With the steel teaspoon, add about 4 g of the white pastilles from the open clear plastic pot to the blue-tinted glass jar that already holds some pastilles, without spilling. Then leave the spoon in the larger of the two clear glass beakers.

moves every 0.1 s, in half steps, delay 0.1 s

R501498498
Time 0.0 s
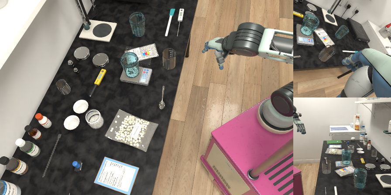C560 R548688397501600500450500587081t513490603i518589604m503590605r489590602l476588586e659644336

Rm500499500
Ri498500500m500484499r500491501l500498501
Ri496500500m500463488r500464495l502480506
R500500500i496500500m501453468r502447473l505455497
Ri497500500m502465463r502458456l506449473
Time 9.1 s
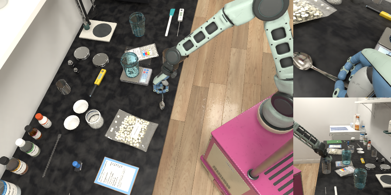C560 R497764407518589457402521502000t514530591i517542590m506537556r492535550l482534545e595652429

R496502498t503514491l500500499
R495502497t503514492i502491496m500500499
R494500499t502514492i502490495r500500499l500500499
R494498499t502515492i502489494
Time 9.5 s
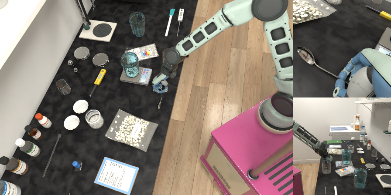C560 R495764407518589457402521502000t515532590i516542591m506537554r492536548l482535544e594653429

Rt502515491i503489493
Rt502516490i503488492
R501500498t502516489i503488491m500500501r500500501l500500501
Rt502517489i503487491
Ri503487490
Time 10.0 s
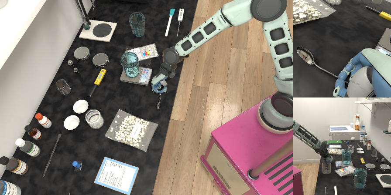C560 R495764407518589457402521502000t515532590i516542591m506537554r492536548l482535544e594653429

Rt502517488i503486490
Rt503518488
R501498498t503518487i504485489
R501496498t503519486l501500499
R501492498502500496500t502517488i503486490m500500499r500500499
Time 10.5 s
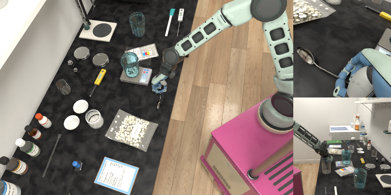C560 R495764407518589457402521502000t515533590i516542591m506537555r492536549l482535544e594653429

R501486498502500490500t502513491i502490493m500501498r499501498l500500498
R501476498502504481500t501508495i501494497
R501468498501508474500
R501464498498512471500t501509494i501493496
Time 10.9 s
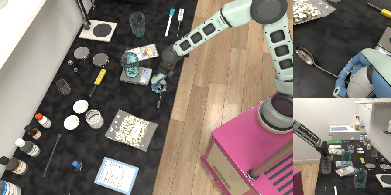C560 R495760407526587458405531505000t515532590i516543591m506538553r491536547l481535542e592650421

R500466500496516470500t501508495i501494496
R500468500495518472500
R500468500494520471500
R501470498494520471500
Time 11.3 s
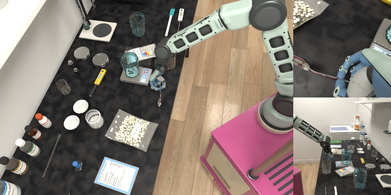C560 R496753407539578451416552515000t515532590i519543592m506538553r491536547l481535542e588650415

R501470498494520471500
R501470498494520471500
R503470499493520472500
R503470499494520471500
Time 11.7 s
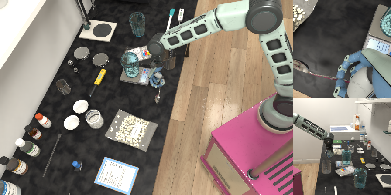C560 R496746406547566441433570524000t515532590i519543592m506538553r491536547l481535542e585651413

R502470501494520471500
R501470498494520471500
R501470498493520472500t503508495i499493495
R501472498493520472500
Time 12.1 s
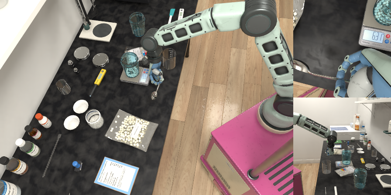C560 R496740406550552431454584530000t515532590i519543592m506538553r491536547l481535542e581654413

R503474499494518475500
R503480499495512482500i501494497
R502486501497508488500
R501492498
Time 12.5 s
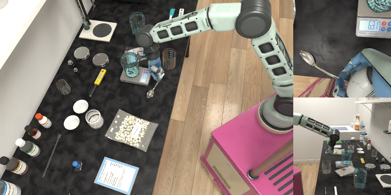C560 R496735406549541423472591531000t516532590i516543591m506538553r491536547l481535542e578655414

hold
hold
hold
R500498496498504499500
R497496492499510497500
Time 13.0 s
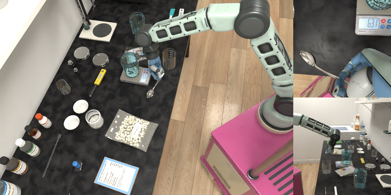C560 R496734406548540422474591531000t516532590i516543591m506538553r491536547l481535542e578656414

R493494486498518495500
R488494479496524494500
R483492475494530493500
R479490468494534493500
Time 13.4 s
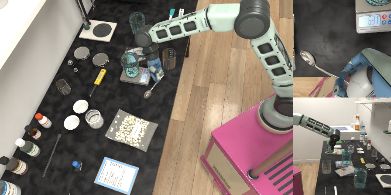C560 R493734402538536415482593532000t516532590i516543591m506538553r491536547l481535542e578655413

R478490466495536491500
R476490465495536491500
R475488464493536490500t500508496
R473488463493536490500
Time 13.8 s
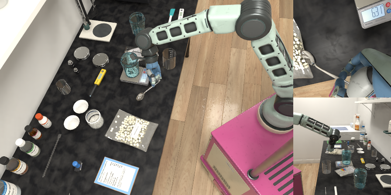C560 R487732394516531406497595531000t516532590i516543591m506538553r491536547l481535542e578654410

R473488463495536491500
R469486462494536493500
R467486463493536492500t501509495i501493495
R467488463493536490500t501508496i501493496
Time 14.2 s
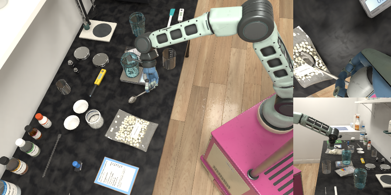C560 R479729386492526404512596525000t515532590i516543591m506538553r491536547l481535542e579653406

R466486460495536491500i501492495
R463486461495536491500t502509495
R460486462493536490500t502508495
R458486461493536490500i501493496
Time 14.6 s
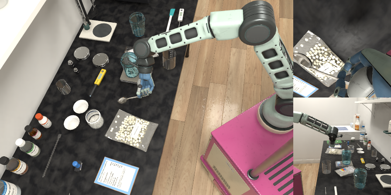C560 R470727378468524408525596516000t515532590i516543591m506538553r491536547l481535542e578653402

R457484460494536493500
R454484461494536493500t502508496
R452484465495536491500i499493495
R450484464493536490500i499492495
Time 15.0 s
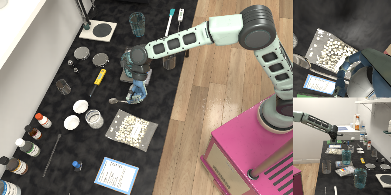C560 R459724370446523419534594504000t515532590i519543592m506538553r491536547l481535542e576653396

R449484463493536492500t502509495i499492494
R448484465495536491500t502508496i500493495
R445484466495538491500t502509495
R443484465494538493500t501508496i501493496
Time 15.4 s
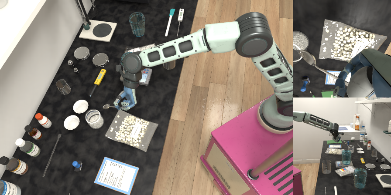C560 R447721363428525436540591490000t516532590i517543591m506538553r491536547l481535542e571656389

R443484467494536493500t501509495i501492495
R443484470493534490500
R447492476492532490500t501508496i500493496
R453496483490528489500t502508496
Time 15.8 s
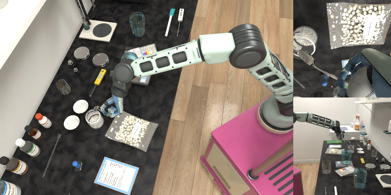C560 R433719357415528456542587474000t515532590i516543591m506538553r491536547l481535542e564661382

R462504491488520488500
R475510497486512487500i499492495
R487510500487506490500
R495506502492502494500
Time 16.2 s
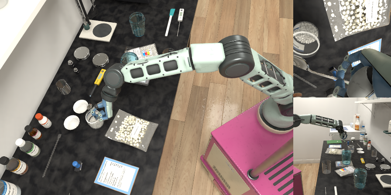C560 R426721355413533465546579461000t515533590i517543592m506538553r491536547l481535542e558668380

R498502504496500498500
Ri502494496
hold
R504496500i500493495
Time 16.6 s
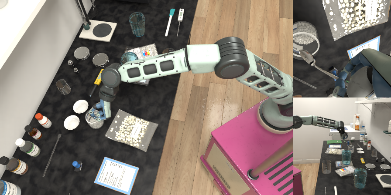C560 R425722356413534464547578458000t516532591i520543592m506538553r491536547l481535542e557669381

R504498500498500499500i497491493
R502500501495500497500
R499502502492500494500i500492495
R498506504484500491500
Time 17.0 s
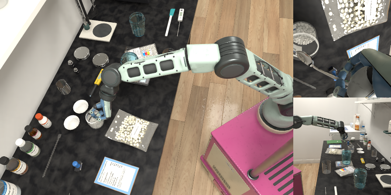C560 R425722356414534463549576456000t516532591i516543591m506538553r491536547l481535542e556670382

R497510503478500486500i501493496
R494514508475502482500
R494514508473500481500
R495516511471500482500i500492495
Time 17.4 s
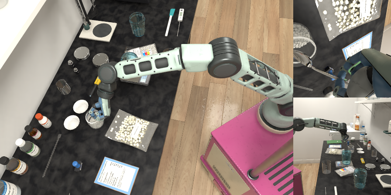C560 R424725357418538458556561445000t516533590i519543592m506538553r491536547l481535542e550676388

R493516510472500480500
R494514508472500480500
R495514506473500481500i502493496e472544505
R497518507481500485500e474538486
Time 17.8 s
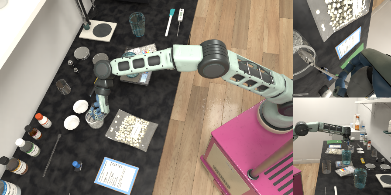C560 R422729360424541450564539434000t516532591i516543592m506538553r491536547l481535542e543686392

R497520501487500490500t502508495i502492495e480530482
R501522503495500497500i502493495e490516489
R502522501501500503500
R502522501506500505500t502508496
